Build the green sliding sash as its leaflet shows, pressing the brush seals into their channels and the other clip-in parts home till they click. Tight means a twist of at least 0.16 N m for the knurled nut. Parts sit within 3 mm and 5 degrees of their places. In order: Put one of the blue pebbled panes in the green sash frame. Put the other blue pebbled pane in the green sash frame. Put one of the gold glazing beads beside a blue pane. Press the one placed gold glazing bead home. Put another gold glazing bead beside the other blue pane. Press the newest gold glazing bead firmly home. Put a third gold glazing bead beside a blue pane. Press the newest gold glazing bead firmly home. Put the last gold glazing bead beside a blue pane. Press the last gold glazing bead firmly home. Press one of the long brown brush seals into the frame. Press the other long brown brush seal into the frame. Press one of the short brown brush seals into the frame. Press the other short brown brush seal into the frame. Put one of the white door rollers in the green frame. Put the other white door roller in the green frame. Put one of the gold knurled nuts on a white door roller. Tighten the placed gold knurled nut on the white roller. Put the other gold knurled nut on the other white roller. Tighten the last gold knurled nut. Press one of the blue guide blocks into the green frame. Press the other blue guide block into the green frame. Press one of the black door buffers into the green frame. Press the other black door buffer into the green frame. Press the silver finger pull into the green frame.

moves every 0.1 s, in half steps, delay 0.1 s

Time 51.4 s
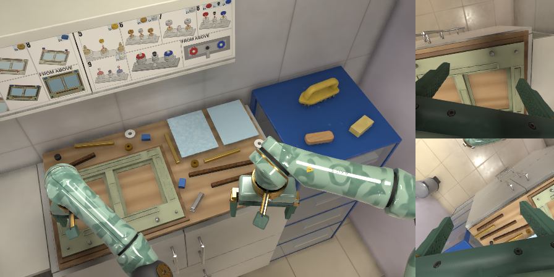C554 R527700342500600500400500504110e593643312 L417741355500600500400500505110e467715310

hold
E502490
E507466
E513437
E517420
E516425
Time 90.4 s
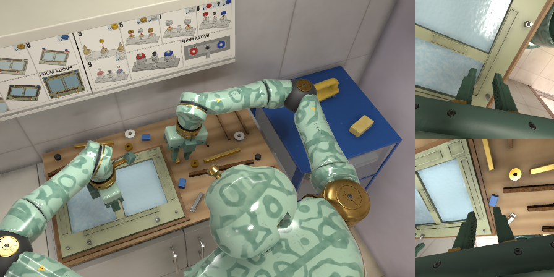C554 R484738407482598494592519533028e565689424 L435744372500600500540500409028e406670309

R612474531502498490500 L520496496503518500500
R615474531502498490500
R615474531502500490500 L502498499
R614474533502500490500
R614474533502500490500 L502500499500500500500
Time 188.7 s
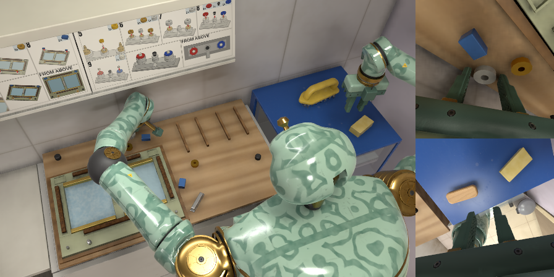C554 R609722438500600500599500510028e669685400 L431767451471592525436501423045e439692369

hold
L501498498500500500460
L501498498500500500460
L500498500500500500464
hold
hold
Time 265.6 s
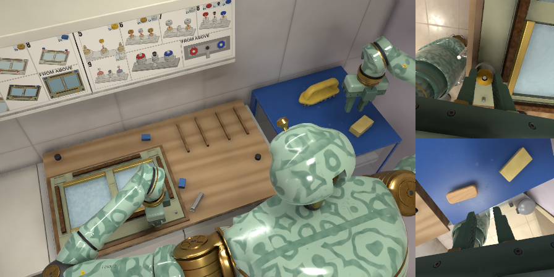C554 R609722438500600500599500510028e669686401 L460761368499600501475499597026e417717312

hold
L500500500500454500510
L500500500500406500500
L501500498500386500500
L501498498500384500500
L501498498500386500500
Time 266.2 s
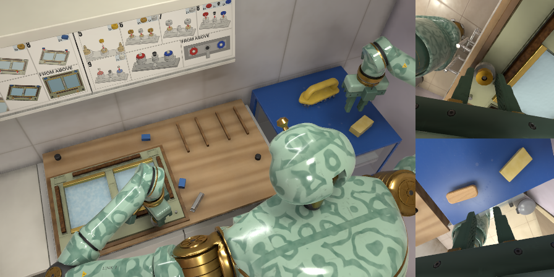C554 R609722438500600500599500510028e669686401 L460761368499600501422499563036e418721312

L501500498500392500500
L501500498500430500500
hold
hold
hold
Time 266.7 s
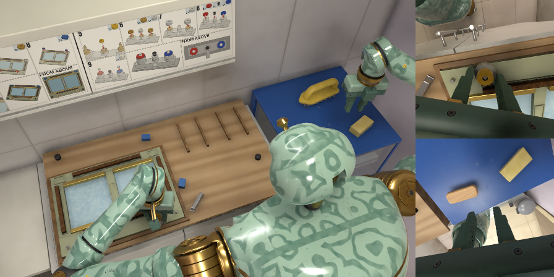C554 R609722438500600500599500510028e669686401 L461761368500600501400499505036e420725312

L500500500500522500465
L500500500500542500500
L500498500500552500500
L500500500500494500500
hold
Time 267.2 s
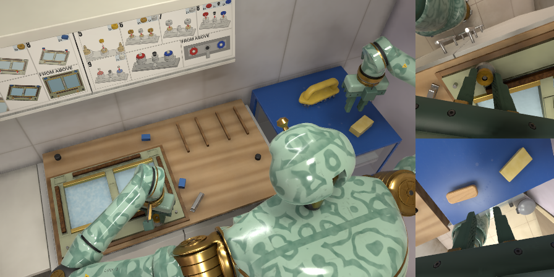C554 R609722438500600500599500510028e669686401 L461761369500600501404499529026e419724312

hold
hold
hold
L501500498500508500500
L501500498500518500500
L501500498500524500500
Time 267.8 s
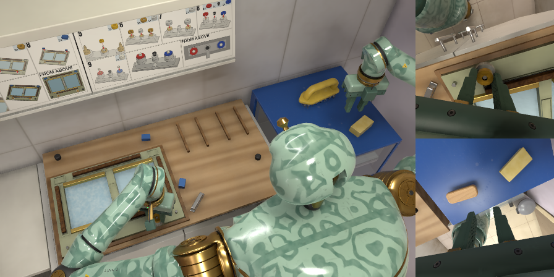C554 R609722438500600500599500510028e669686401 L461761369499600501402499522026e419724312

L500500500500496500500
hold
hold
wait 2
L500500500500508500500
L500500500500518500500
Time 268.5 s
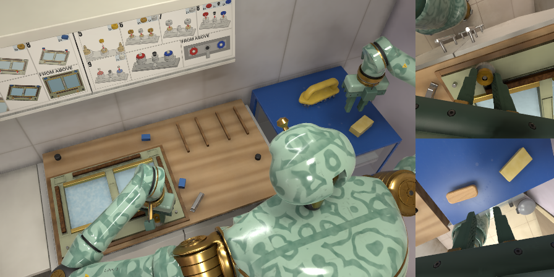C554 R609722438500600500599500510028e669686401 L461761369499600501402499521025e419724312

L500500500500526500500
L500500500500494500500
hold
hold
hold
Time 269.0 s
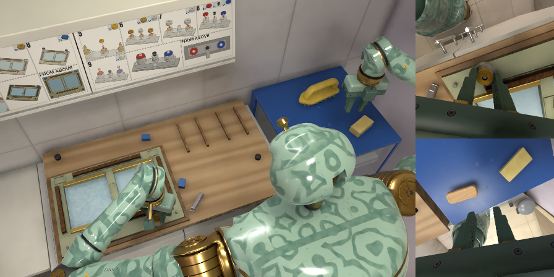C554 R609722438500600500599500510028e669686401 L461761369499600501403499523025e419724312

hold
L500500497500508500500
L500500497500518500500
L500500500500526500500
L500500500500494500500
L500500500500482500500
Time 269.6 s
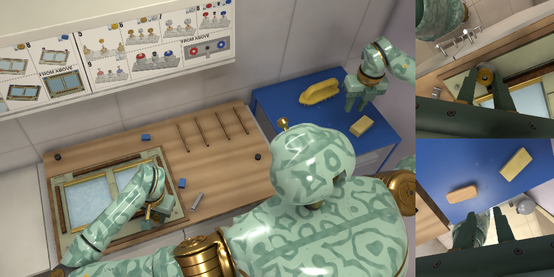C554 R609722438500600500599500510028e669686401 L461761369499600501404499528026e419723312

hold
hold
hold
L500500500500488500510
L498498499500476500500
L500498497500470500500
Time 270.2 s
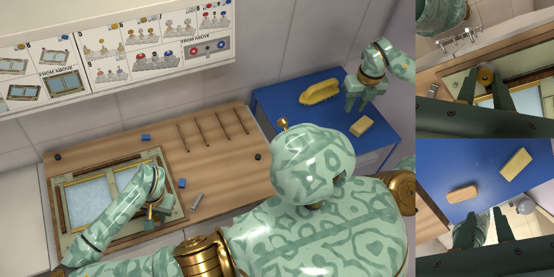C554 R609722438500600500599500510028e669686401 L461761369499600501402499519035e419724312

L500498497500472500500
L501500498500482500500
hold
hold
hold
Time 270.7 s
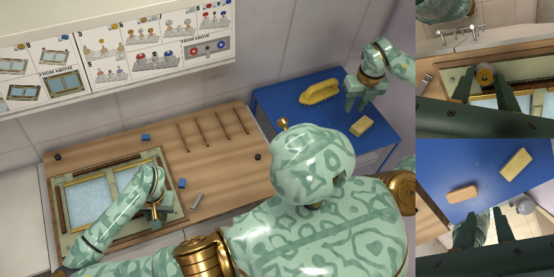C554 R609722438500600500599500510028e669686401 L461761368499600501400499503035e420725312

L500498500502522501465
L500500500502544501500
L500500500500552500500
L500500500500500500500
hold
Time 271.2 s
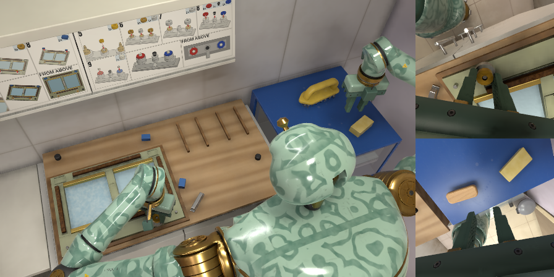C554 R609722438500600500599500510028e669686401 L461761369499600501403499522026e419723312

hold
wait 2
L500500500500502500500
L500500500500510500500
L500500500500518500500
L500500500500498500500
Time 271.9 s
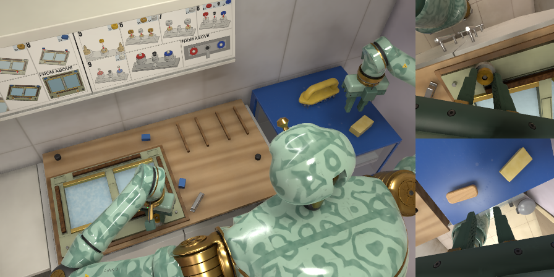C554 R609722438500600500599500510028e669686401 L461761369499600501403499522026e419723312

hold
hold
hold
hold
L500500500500508500500
L500500500500518500500
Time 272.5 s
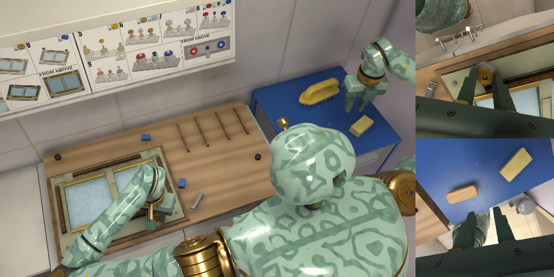C554 R609722438500600500599500510028e669686401 L461761369499600501402499521025e419723312

L498500499500526500500
L500500500500494500500
hold
hold
hold
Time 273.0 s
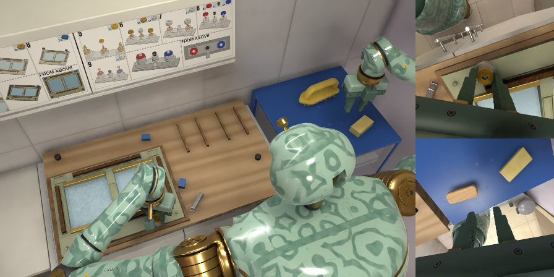C554 R609722438500600500599500510028e669686401 L461761369499600501402499521025e419723312

hold
L501500498500508500500
L501500498500518500500
L501500498500526500500
L500500500500494500500
L500500500500482500500
hold
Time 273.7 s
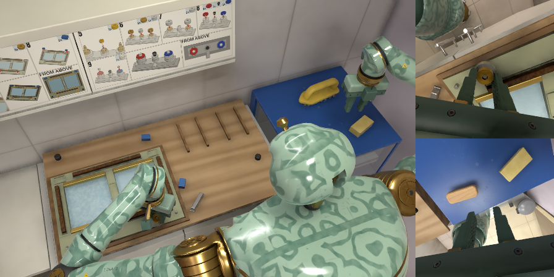C554 R609722438500600500599500510028e669686401 L461761369499600501403499524026e419723312

hold
hold
L500500497500488500510
L500500497500476500500
L500498497500470500500
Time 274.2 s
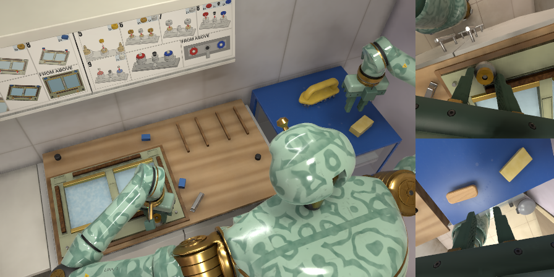C554 R609722438500600500599500510028e669686401 L460761369499600501401499515035e419724312

L500498497500472500500
L500500497500484500500
hold
hold
L500498500500520500465
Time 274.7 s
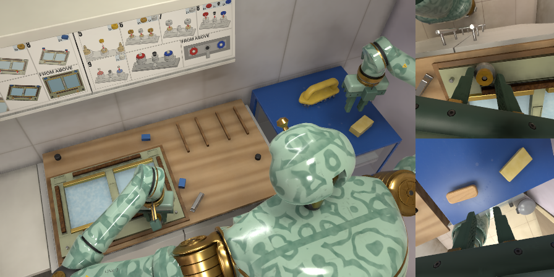C554 R609722438500600500599500510028e669686401 L460761368499600501400499502035e420725311

L500498500500542500500
L500500500500552500500
L500500500500498500500
hold
hold
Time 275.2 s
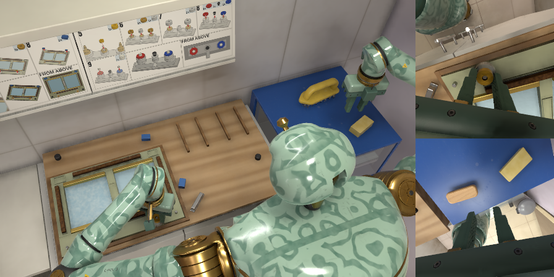C554 R609722438500600500599500510028e669686401 L460761369499600501401499516025e419724312

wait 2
L500500500500508500500
L500500500500518500500
L500500500500524500500
L500500500500498500500
hold
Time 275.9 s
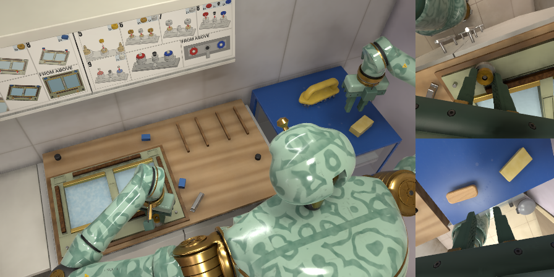C554 R609722438500600500599500510028e669686401 L461761369499600501403499524026e419723312

hold
hold
hold
L501500498500508500500
L501500498500518500500
L500500500500526500500
